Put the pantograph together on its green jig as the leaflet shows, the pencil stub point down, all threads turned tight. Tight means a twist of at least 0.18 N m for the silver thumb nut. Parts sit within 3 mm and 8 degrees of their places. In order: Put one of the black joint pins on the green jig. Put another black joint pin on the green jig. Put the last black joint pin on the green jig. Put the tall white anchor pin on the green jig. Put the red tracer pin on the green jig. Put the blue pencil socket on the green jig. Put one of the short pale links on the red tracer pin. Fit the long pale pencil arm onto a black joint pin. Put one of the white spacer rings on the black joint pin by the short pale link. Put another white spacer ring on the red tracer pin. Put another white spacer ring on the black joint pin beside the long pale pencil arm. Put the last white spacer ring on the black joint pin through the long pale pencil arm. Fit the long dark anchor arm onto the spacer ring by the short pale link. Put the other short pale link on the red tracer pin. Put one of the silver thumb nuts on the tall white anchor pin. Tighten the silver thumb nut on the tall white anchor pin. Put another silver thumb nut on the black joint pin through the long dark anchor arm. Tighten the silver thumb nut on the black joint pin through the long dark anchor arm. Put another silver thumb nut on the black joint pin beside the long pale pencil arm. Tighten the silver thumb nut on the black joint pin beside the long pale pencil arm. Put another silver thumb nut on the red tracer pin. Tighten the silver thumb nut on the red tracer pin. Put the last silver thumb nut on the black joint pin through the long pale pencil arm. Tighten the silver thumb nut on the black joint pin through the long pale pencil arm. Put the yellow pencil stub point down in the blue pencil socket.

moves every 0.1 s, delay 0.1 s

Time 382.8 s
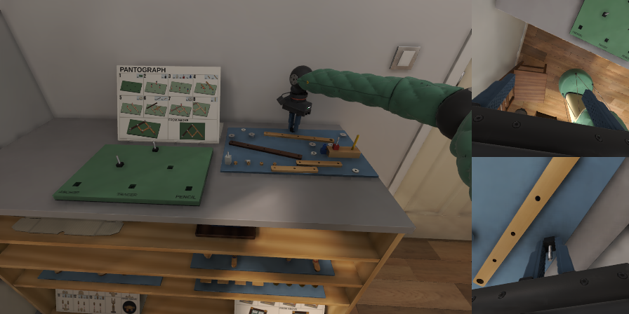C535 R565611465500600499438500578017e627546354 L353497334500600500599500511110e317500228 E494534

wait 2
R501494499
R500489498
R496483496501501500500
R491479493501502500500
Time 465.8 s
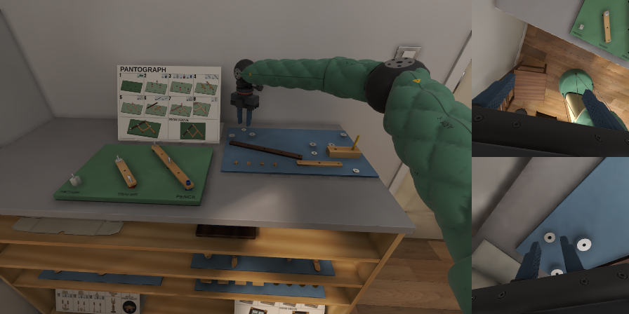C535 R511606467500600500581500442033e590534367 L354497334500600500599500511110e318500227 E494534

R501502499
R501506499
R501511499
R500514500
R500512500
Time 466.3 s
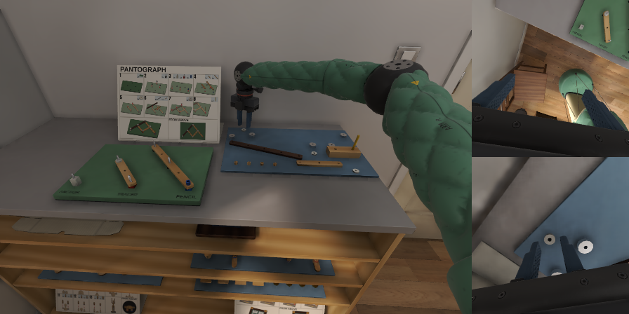C535 R511609467500600500581500442033e589536367 L354497334500600500599500511110e318500228 E494534

R501507499
R502503498
hold
hold
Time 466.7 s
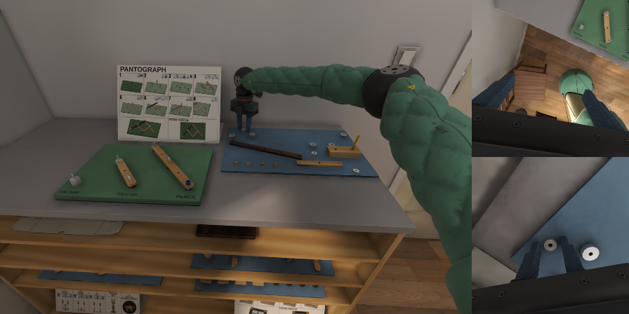C535 R511613467500600500581500442033e589538367 L354497334500600500599500511110e318500227 E494534

hold
R501499499500500500467
hold
R501498499
hold
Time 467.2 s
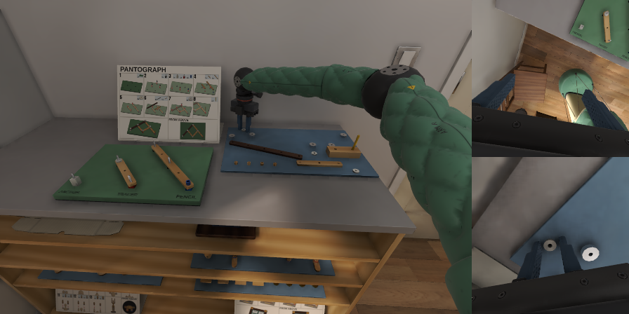C535 R511613467500600500581500442018e589538367 L354497334500600500599500511110e318500228 E494534

hold
hold
R501494499
R501488499
R501478499
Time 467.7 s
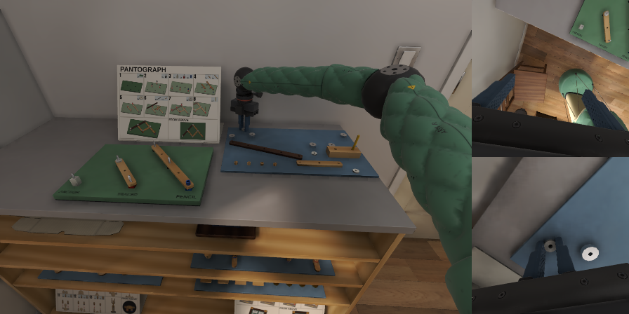C535 R511612467500600500581500442018e589537367 L354497334500600500599500511110e318500227 E494534

R501470498
R502465493
R503466485
R505474472
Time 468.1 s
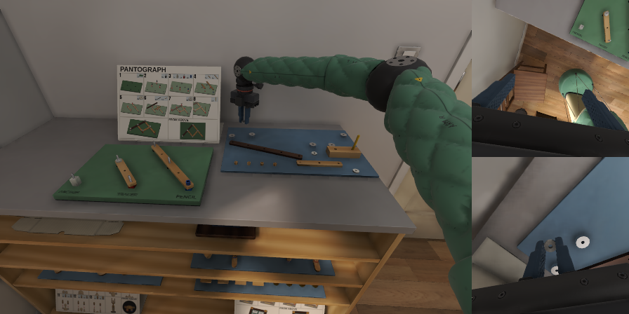C535 R511602466500600500581500442018e590533366 L354497334500600500599500511110e318500227 E494534

R506482462e522485491
R503491453
R497496450
R487499451
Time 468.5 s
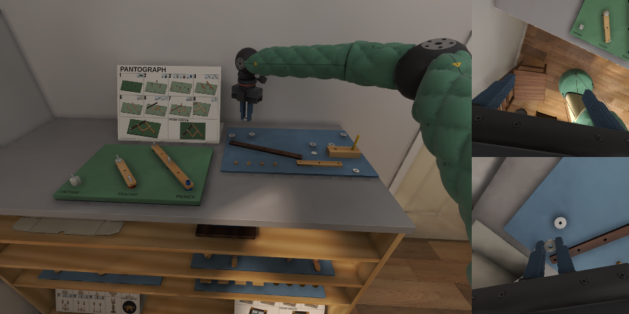C535 R512594449500600501581500442018e605524360 L354497334500600500599500511110e317500228 E494534

R476500455
R465499460
R458499462
R455499462
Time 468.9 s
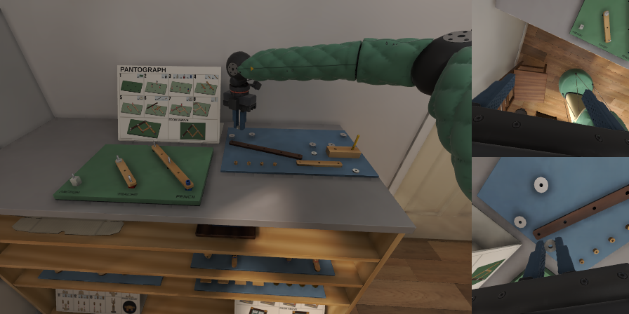C535 R503594434500600500581500442018e605522360 L354497334500600500599500511110e317500228 E494534

R457499463e472495507
R456498463
R457498463
R457499464
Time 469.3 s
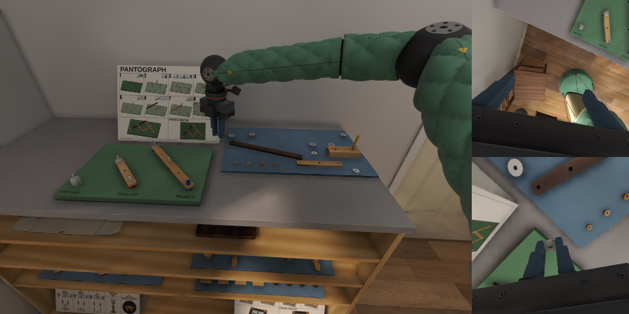C535 R484594419500600500581500442018e596518362 L354497334500600500599500511110e318500228 E494534

R457499465
R456499464
R455498463
R456498463e459496504
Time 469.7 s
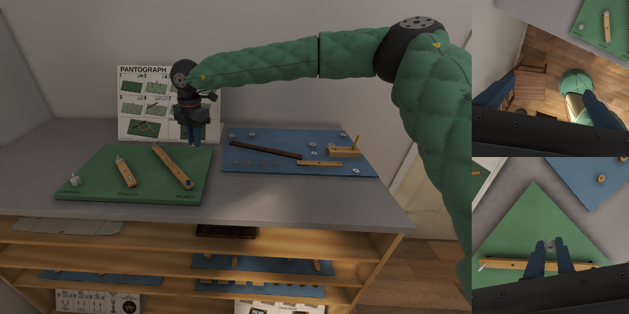C535 R463595402500600500581500442018e581516364 L354497334500600500599500511110e318500228 E494534

R456498463e457496503
R456498463
R456499463
R457499465
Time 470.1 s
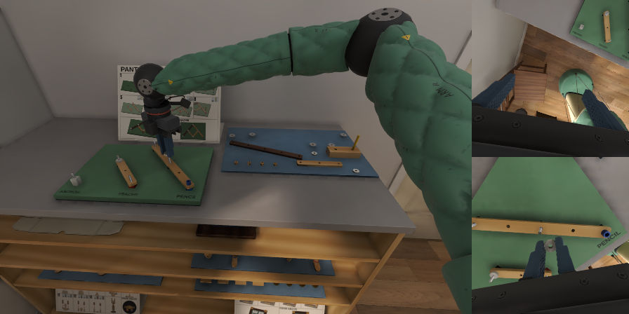C535 R447594389500600500581499442018e569513365 L354497334500600500599500511110e318500228 E494534

R458499465
R465501470
R472502475
R483503485
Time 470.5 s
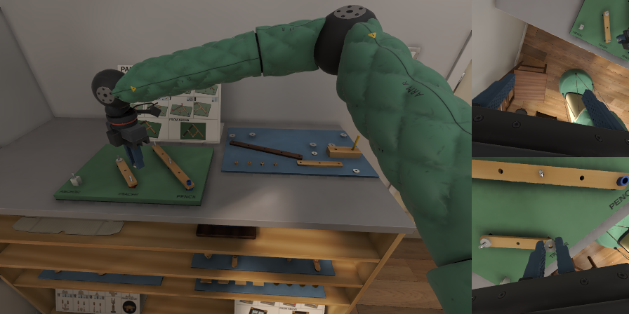C535 R430595376501600500581499442018e553513364 L354497335500600500599500511110e319500228 E494534

R491502491
R498501496
hold
hold
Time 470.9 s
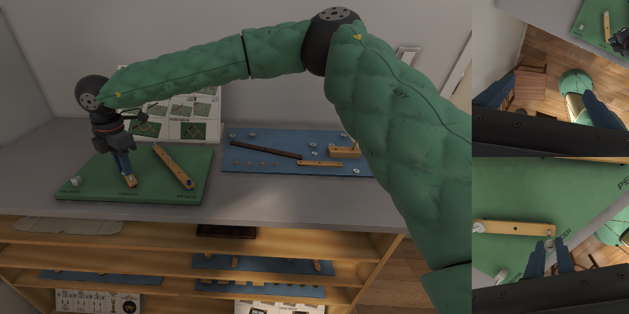C535 R425596372500600500581500442018e548513364 L355497335500600500599500511110e319499228 E494534

hold
R501499500
hold
R502500501
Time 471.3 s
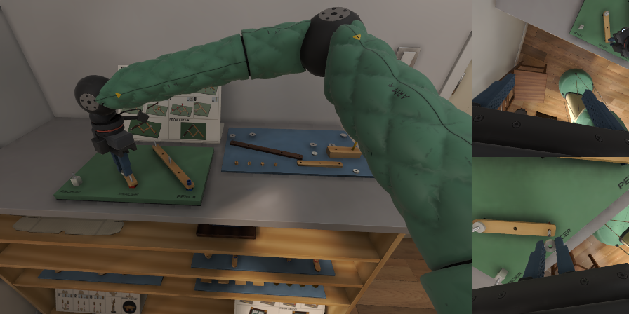C535 R425597372500600500581500442018e548513364 L354497335500600500599500511110e319499228 E494534

R503501502
R504502503
R504502503
R503502503
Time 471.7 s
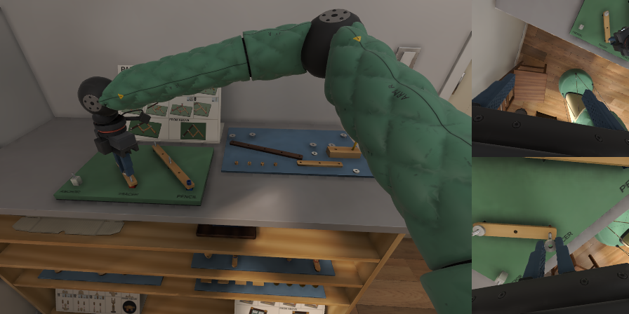C535 R425598373500600500581500442018e549514365 L354497335500600500599500511110e319499228 E494534

R503503502
R502503500
R502504499
R501504499
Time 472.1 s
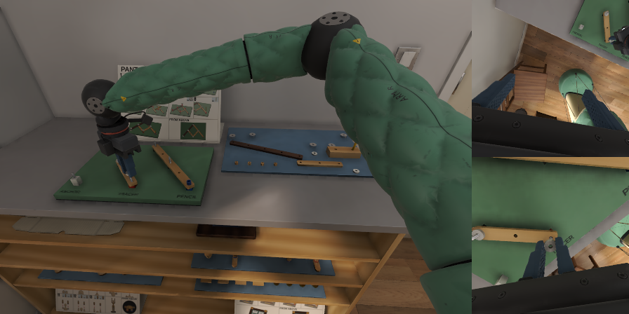C535 R426600374500600500581500442018e549515365 L354497335500600500599500511110e319499228 E494534

R501504499
R501504499
R501507499
R501499499
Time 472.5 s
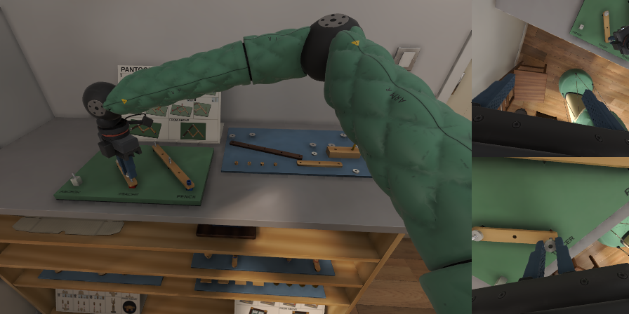C535 R426601374500600500581500442018e549516365 L354497335500600500599500511110e318500229 E494534

hold
hold
hold
hold
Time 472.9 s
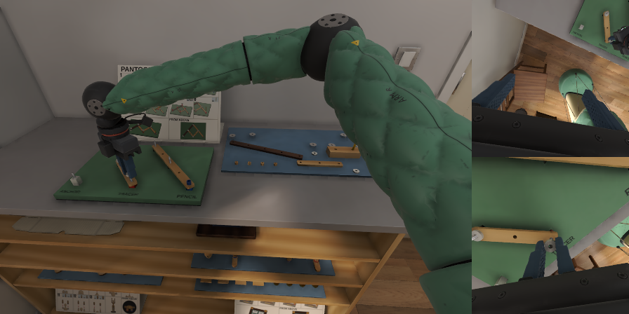C535 R426600374500600499581500442018e549516365 L354497335500600500599500511110e319499228 E494534

hold
hold
R501498499
hold
R502500499
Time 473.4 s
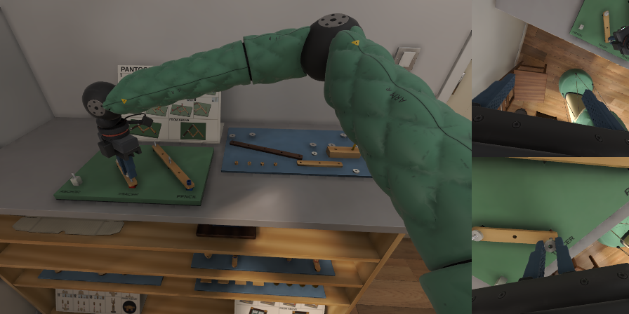C535 R426600374500600500581500442018e549516365 L354497335500600500599500511110e319499228 E494534

R502502499
R502504499
R501507499
R501496499
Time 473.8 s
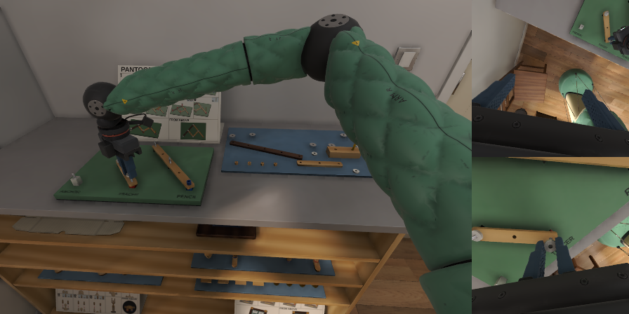C535 R426601374500600500581500442018e549516365 L354497335500600500599500511110e318500228 E494534

hold
hold
hold
hold
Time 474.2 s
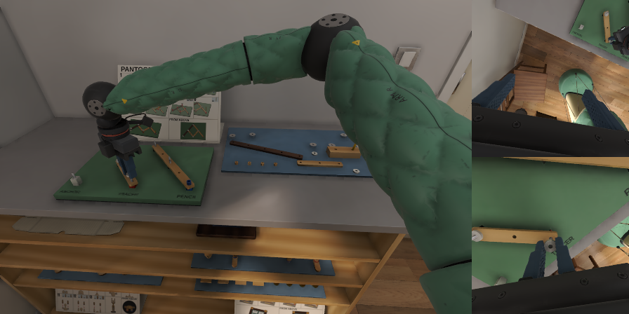C535 R426601374500600500581500442018e550516365 L354497335500600500599500511110e319499228 E494534

hold
R501497500
R501495499
R501493498
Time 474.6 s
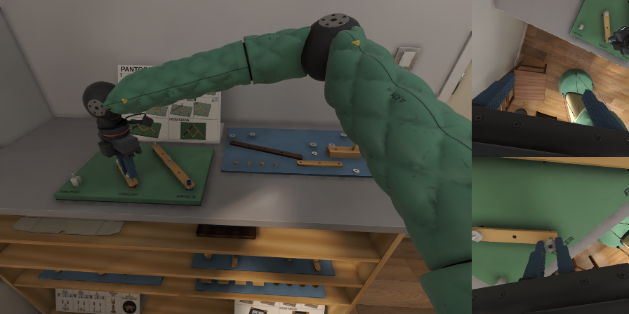C535 R426600374500600500581500442018e550515365 L354497335500600500599500511110e319499228 E494534

R500491497
R499491496
R498492495
R498494495
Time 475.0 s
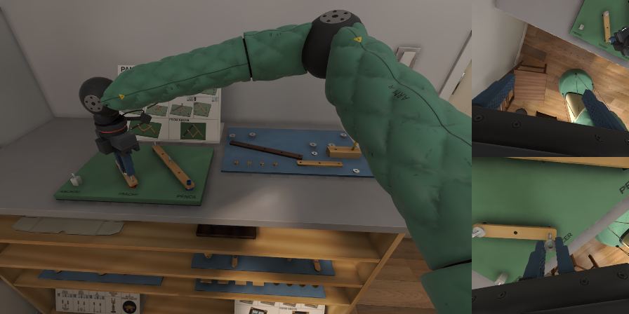C535 R425598373500600500581500442018e549514365 L354497335500600500599500511110e319499228 E494534

R498496496
hold
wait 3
R502499500
R503500501
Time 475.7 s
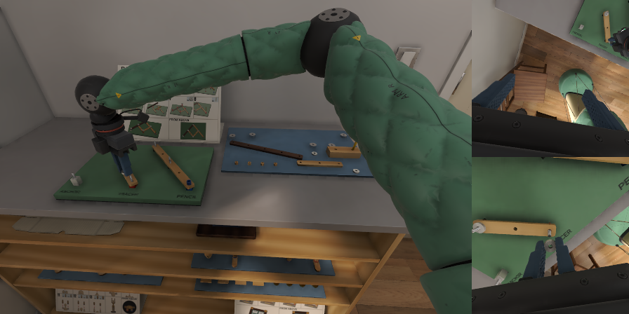C535 R425597372500600500581500442018e548514364 L354497335500600500599500511110e319499228 E494534

R504501502
R504501503
R504501503
R503502502
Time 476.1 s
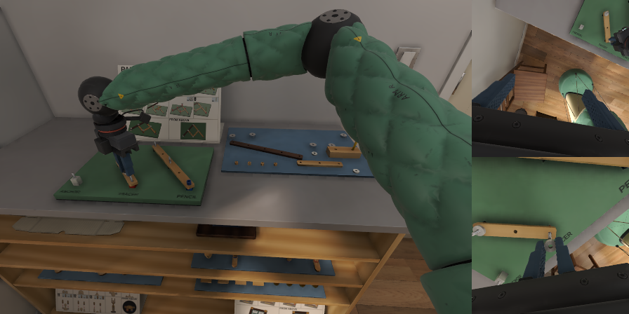C535 R426597373500600500581500442018e549514365 L354497335500600500599500511110e319499228 E494534

R503503501
R502504501
R502504500
R501504499
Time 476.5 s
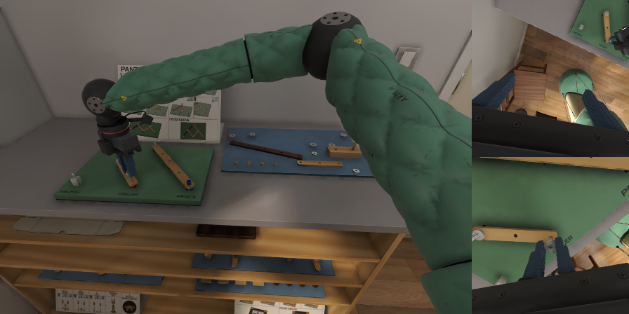C535 R426599374500600500581500442018e550515365 L354497335500600500599500511110e319500228 E494534

R501504499
R501504499
R501506499
R501499499
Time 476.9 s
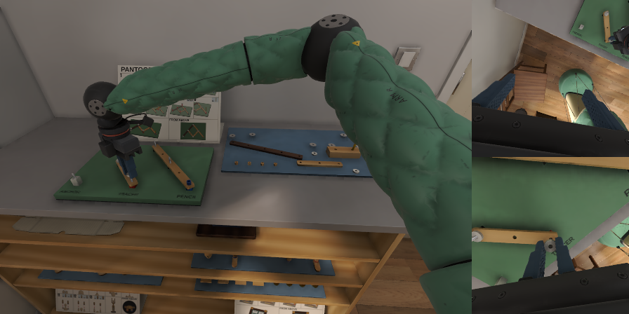C535 R426601374500600500581500442018e550516365 L354497335500600500599500511110e318500228 E494534

hold
hold
hold
hold
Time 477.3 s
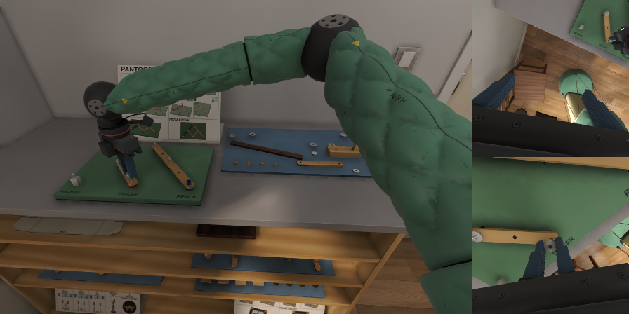C535 R426600374500600499581499442018e550516365 L354497335500600500599500511110e319499228 E494534

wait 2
R502498499
hold
R502500499
R501502499
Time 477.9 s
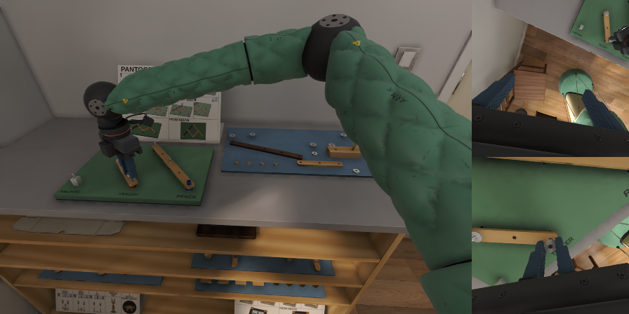C535 R426601374500600500581500442018e550516365 L354497335500600500599500511110e319499228 E494534

R501504499
R501507499
R501499499
hold
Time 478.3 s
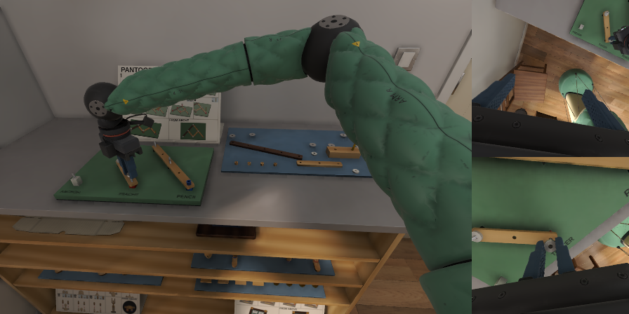C535 R426601374500600500581500442018e550516366 L354497335500600500599500511110e318500229 E494534

hold
hold
hold
hold
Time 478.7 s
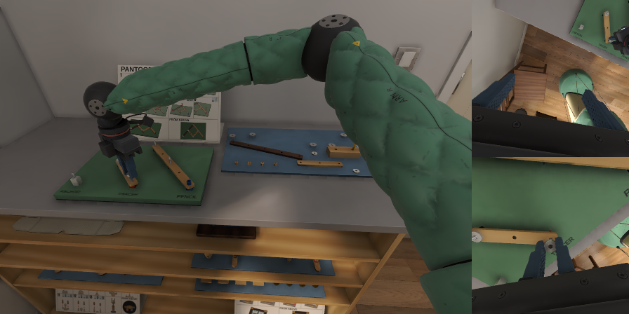C535 R426601374500600499581500442018e550516365 L354497335500600500599500511110e319499228 E494534

R502497499
R501495499
R500492498
R500491497
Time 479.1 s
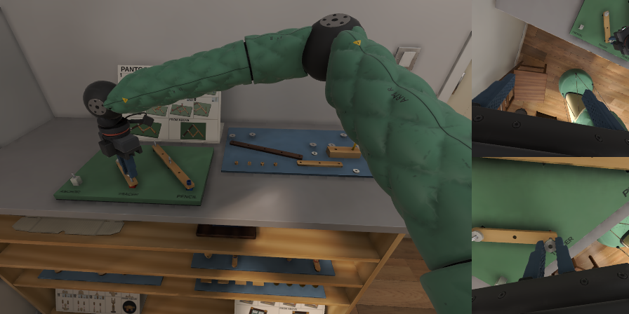C535 R426600374500600500581500442018e550516365 L354497335500600500599500511110e319499228 E494534

R499491495
R498492494
R497494494
R498496496
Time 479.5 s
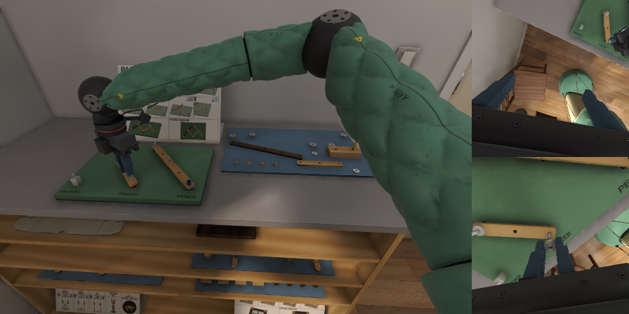C535 R425597372500600500581500442018e549514365 L354497335500600500599500511110e319499228 E494534

hold
hold
R501498499
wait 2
R502499500501500500500
R503500501502500499500
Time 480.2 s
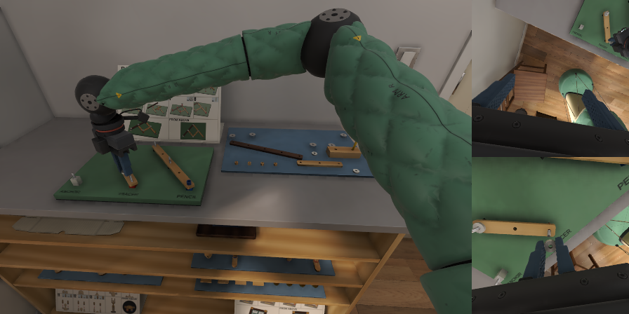C535 R425597372500600500581500442018e549514364 L354497335500600500599500511110e319499228 E494534

R504501502503500498500
R504502503503500498500
R504503503503500498500
R503503502503500498500
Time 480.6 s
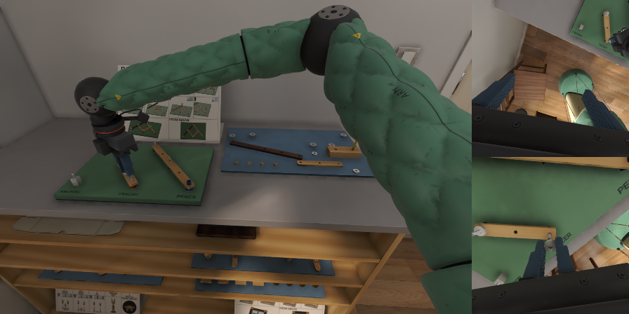C535 R426597373502600503581500442018e548512364 L354497335500600500599500511110e319499228 E494534

R502504501
R502504500
R502505500
R501504499
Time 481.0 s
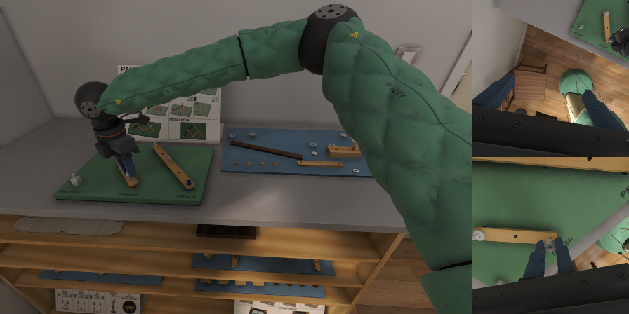C535 R426600374504600505581500442018e547512364 L354497335500600500599500511110e319499228 E494534

R501505499
R501506499
R501498499
hold
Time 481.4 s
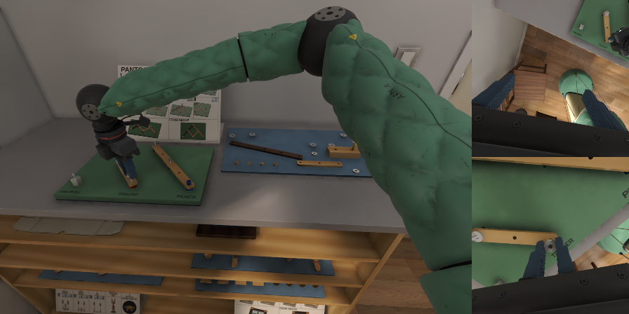C535 R426601374504600506581500442018e547513364 L354497335500600500599500511110e318500229 E494534

hold
hold
hold
hold
